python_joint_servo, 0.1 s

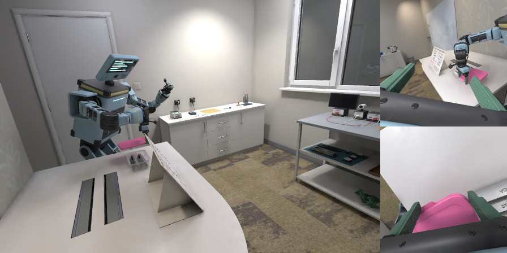R joints 101 36 -92 119 -104 86 59, 402 -125 109, 0 0 -100, 41 -91 0, 93. L joints 56 48 4 105 -50 80 -67, 459 275 423, 13 -99 -7, -92 -9 -39, 110. Torso joints 426. Base. Camera 990 -1346 580, -19 94 -29, 98 18 -8
right.servo_j([1.770, 0.636, -1.607, 2.070, -1.812, 1.506, 1.025])
right.gripper.move(0.093)
left.servo_j([0.976, 0.840, 0.077, 1.825, -0.877, 1.391, -1.168])
left.gripper.move(0.110)
torso.move(0.426)
base.move(0.000, 0.000, 0.000)

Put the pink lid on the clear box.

right.servo_j([1.786, 0.678, -1.621, 2.088, -1.798, 1.490, 0.844])
right.gripper.move(0.083)
